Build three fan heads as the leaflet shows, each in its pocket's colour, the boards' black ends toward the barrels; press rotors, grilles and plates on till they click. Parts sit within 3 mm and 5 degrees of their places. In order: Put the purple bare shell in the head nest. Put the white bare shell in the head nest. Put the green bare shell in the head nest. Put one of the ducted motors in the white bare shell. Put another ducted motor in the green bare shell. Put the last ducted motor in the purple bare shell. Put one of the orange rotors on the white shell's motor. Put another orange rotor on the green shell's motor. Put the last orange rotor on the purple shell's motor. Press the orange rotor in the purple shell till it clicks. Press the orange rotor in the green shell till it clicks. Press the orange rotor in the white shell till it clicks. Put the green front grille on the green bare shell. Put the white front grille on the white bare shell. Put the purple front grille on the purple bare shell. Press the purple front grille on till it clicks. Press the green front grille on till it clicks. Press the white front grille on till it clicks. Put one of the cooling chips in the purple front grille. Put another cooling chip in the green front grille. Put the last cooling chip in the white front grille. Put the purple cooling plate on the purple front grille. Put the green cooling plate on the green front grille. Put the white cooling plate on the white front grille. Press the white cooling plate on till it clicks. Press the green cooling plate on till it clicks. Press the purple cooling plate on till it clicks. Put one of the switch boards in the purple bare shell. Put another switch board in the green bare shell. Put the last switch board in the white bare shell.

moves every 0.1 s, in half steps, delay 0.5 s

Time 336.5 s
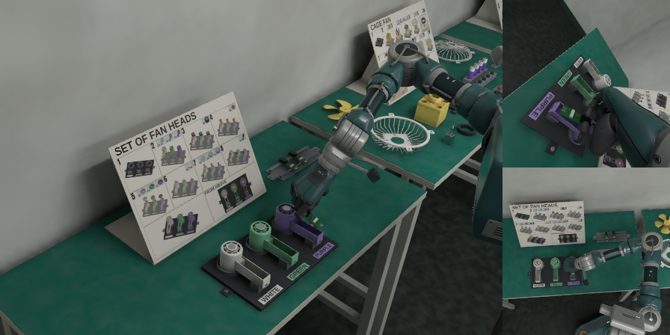C535 R550739544486596523434509425003t518533606i519558608m506545564r490542558l478541552e614666618

R496508499497512500500
R496512499497510500500
R497512497
R500510497500502500500
R501508496
R500508494
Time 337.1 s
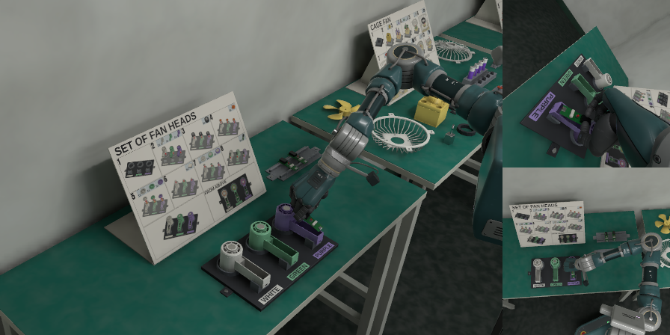C535 R550741544486596523432508427003t518533606i519558608m506545564r490542558l478541552e614667618

R499508496
R501510499494498506500
R504510501486494511500
R506512503482494515500
R504512501484494515500
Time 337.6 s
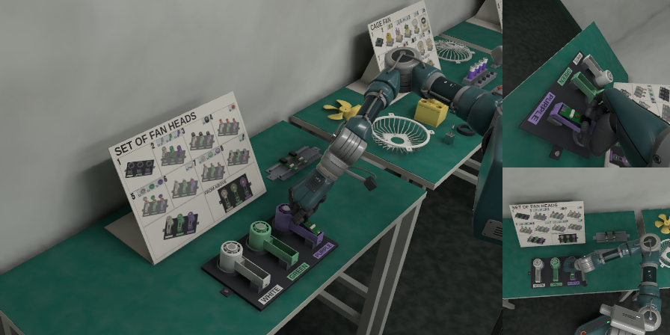C535 R549744544487597522430507429003t518533606i519558608m506545564r490542558l478541552e613670618

R504512499490496510500
hold
R500502497
hold
hold
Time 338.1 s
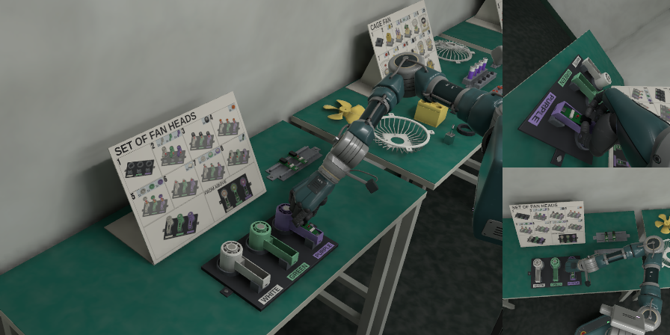C535 R549746544481597514432497427003t518534606i519558608m506545564r490542558l478541552e618675621

hold
hold
hold
R501502499
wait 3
Rt500501500i500498499
Rt500500501i500499500
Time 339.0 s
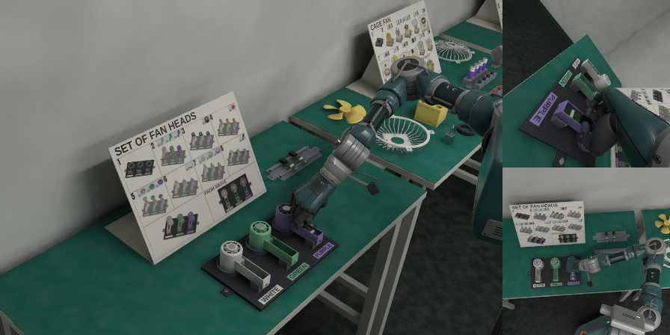C535 R549748544476597509433491426003t518534606i519558608m506545564r490542558l478541552e621678622

Rt500499500i500501500
Rt500498500i500502500
Rt500497501i500503500
Rt500496502i500503500
Rt500495501i500504500
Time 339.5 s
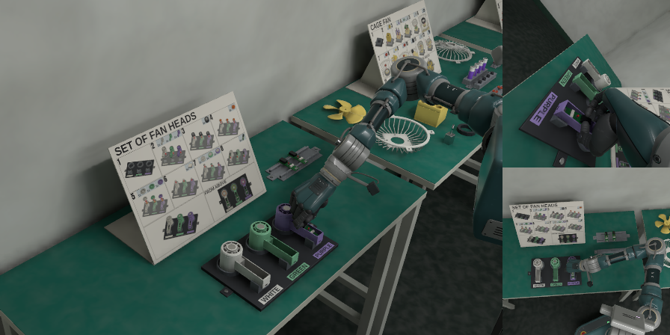C535 R549748544476597509433491426003t518534606i519559608m506545564r490542558l478541552e621678622

Rt500495500i500502500
Rt500495500
hold
R501496499
R503488500
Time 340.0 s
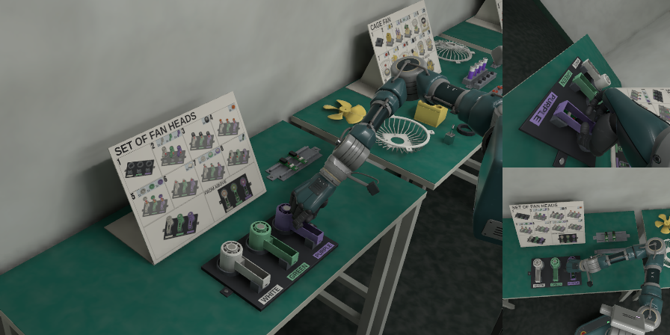C535 R549748544476597509433491426007t517531606i519562608m506545564r490542558l478541552e621678622

R507480510t500501501i499501500m500500502r500500501l500499501
R513478524499500499500t500503500m500499505r500498503l501498503e525472517
R517480543499500496500m500500506r501497504l501498503e537462523
R521484558499500496500m500500506r500499505l501499505
R519488574499500496500t500501500m500500504l500500504
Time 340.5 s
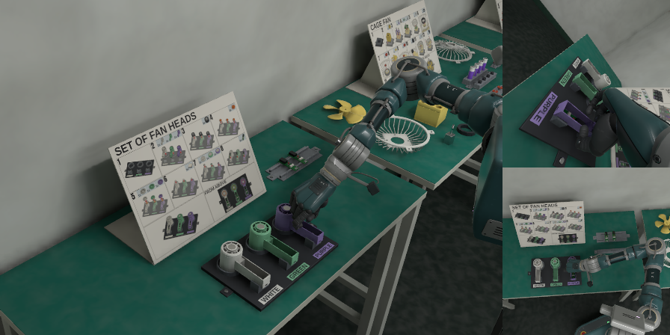C535 R549748544476597509433491426013t517526606i519564608m506545564r490542558l478541552e621678622

R519492588499500493500i500500499m500499503r500501503
R515492600497498492500r500500502l500500502e564458522
R512494606497498492500r500500502e564470519
R508496608497500492500e562494517
R508498608497500492500e552514513
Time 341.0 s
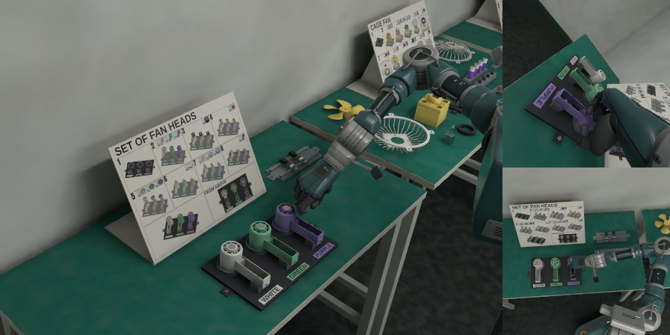C535 R553743554478597508433492426010t518529606i518565608m506544572r490539563l479539557e628672626

R504498609497498492500
R498500609497498492500
R495502609497498492500
R491502607499500493500
R488504607499500493500e487512499
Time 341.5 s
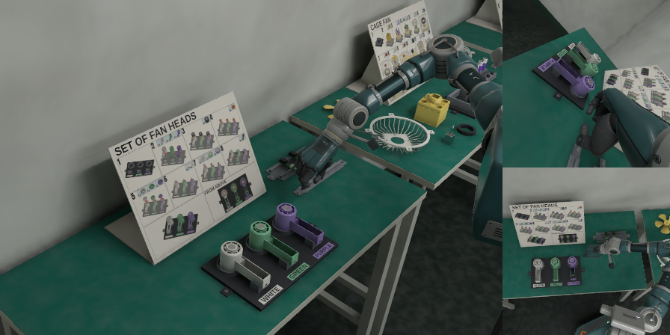C535 R557742578484599506433494426009t518529606i518565607m506543574r490540566l479539559e644665632

R483508607500500492500e469508494
R477512602499498493500e456512490
R477520590499500493500
R478524575500500494500
R481530555501500496500
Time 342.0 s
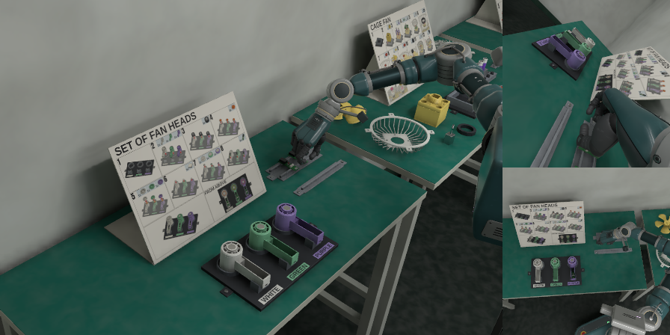C535 R556743607492600503433497426009t518529606i518565607m506543574r490540566l479539559e652670634

R487532532500500497500
R494528514
R499518504
hold
hold
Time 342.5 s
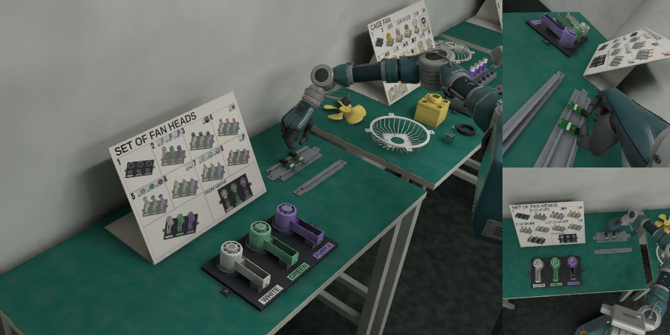C535 R551748634499600501433500425009t518529606i518565607m506543574r490540566l479539559e641674631

hold
hold
hold
hold
hold
R501502496501500499500
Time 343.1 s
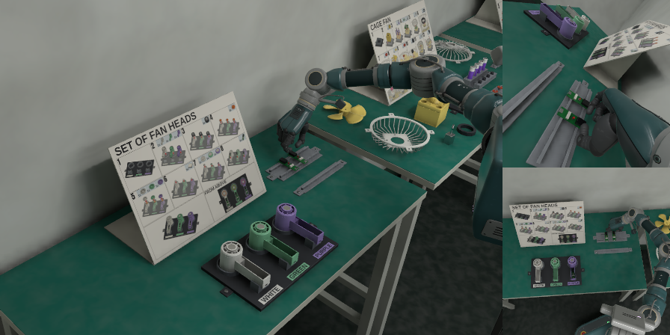C535 R549753637500600501433501426009t518529606i518565607m506543574r490540566l479539559e635679629

R503510497
R503516497501498499500
R503520497
R501516499
R501510499
R501504496
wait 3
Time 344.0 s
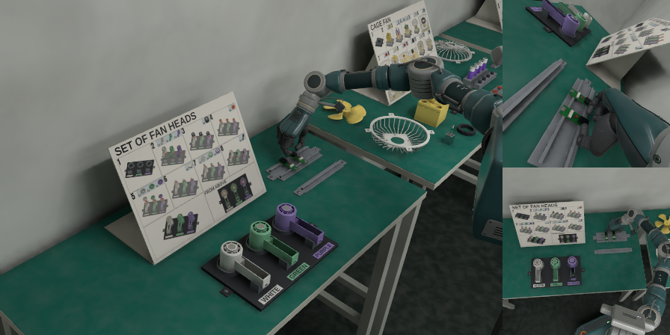C535 R550755637501600502434502425009t518529606i518565607m506543574r490540566l479539559e634680629

Rt500505500i500495500
R501498499
Ri501495500
Ri501495500
Rt500497500i500499500
Rt500500499i500498499m500500499r500500499l500500499
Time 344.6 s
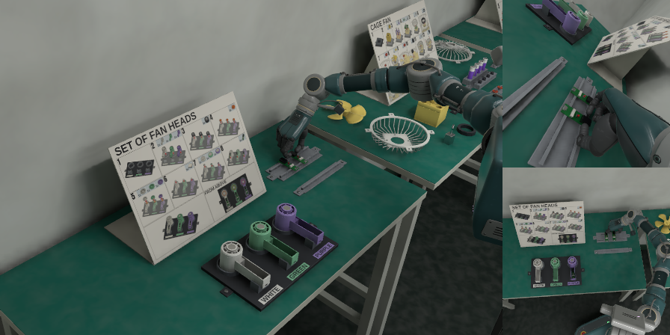C535 R550758637501600502434502425009t518530606i518564607m506543574r490540566l479539559e634681628

Rt500502498i500498498m500500497r500500497l501500497
Ri501496498
R503494497t501503499m500500497r500500497l501501497
R503486497t500503499m500500497r500500497
R501476493m500500497r500500497l500500498
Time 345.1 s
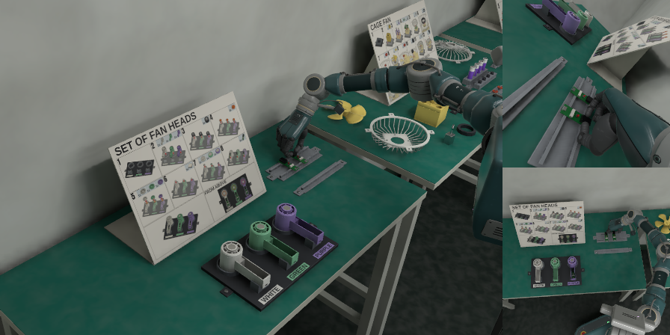C535 R550758637501600502434502425003t517533607i518559608m506543574r490540566l479539559e634681628

R500466486m500500497r500500497l500500498
R499460473i500495498m500500497r500501498l500500498e510472504
R497458458503500500500
R493460439506500500500
R492464424507500501500m500501499r500501499l500501499
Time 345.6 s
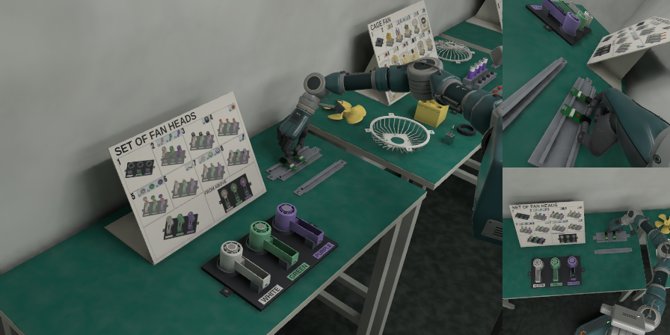C535 R550757637501600502434502425002t518533606i519558608m507543570r490540562l479540556e634681629

R489466409507500501500
R488466397507500501500e497468497
R488468388507500501500r499501499e486462494
R486470384508500503500e476462490
R486474381508500503500e469464486
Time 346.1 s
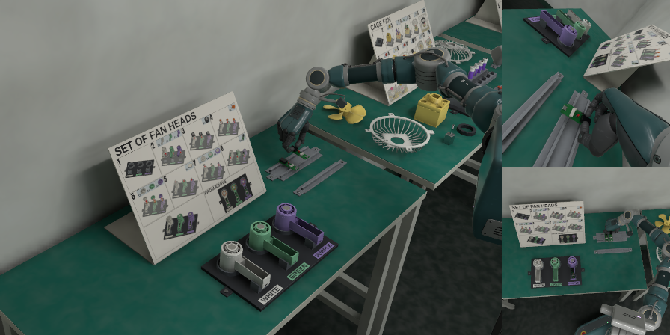C535 R549748630501600504434503425002t518533606i518558608m507543566r490541559l479540553e638674630

R486476381508500503500e462464481
R488478380508500503500e451458473
R488478380508500503500
R486480378508500503500
R485482380508502503500e431454447
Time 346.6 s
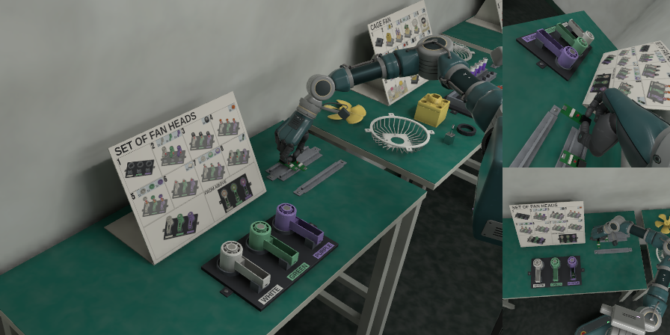C535 R544739601498599512434508426003t518533606i518558608m507544565r490542558l478541552e636665630

R486484381507502501500e427454437
R488486380507500501500
R488490380508500503500
R486494378508500503500
R488500383508500503500e431480411
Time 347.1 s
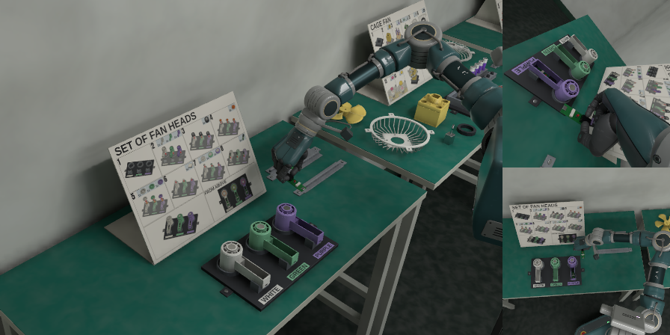C535 R540734572496598519433512426003t518533606i518558608m507544565r490542558l478541552e623654622

R488510391508500503500e437494413
R491522411507500501500e448526439
R493536436504500501500e459562470
R497540463e473566490
R500534483501500501500e484546496
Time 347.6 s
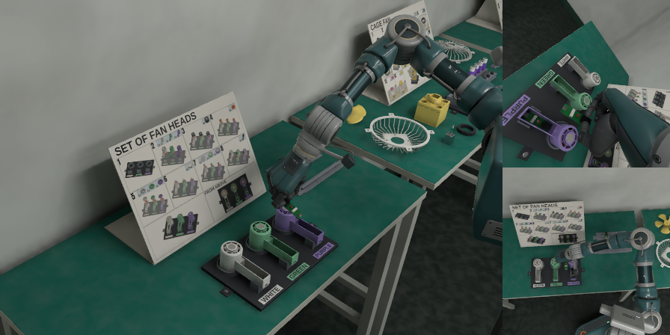C535 R536731542494596527433516428003t518533606i518558608m507544565r490542558l478541552e605644604

R501520493
R501510496
hold
R501500499
hold
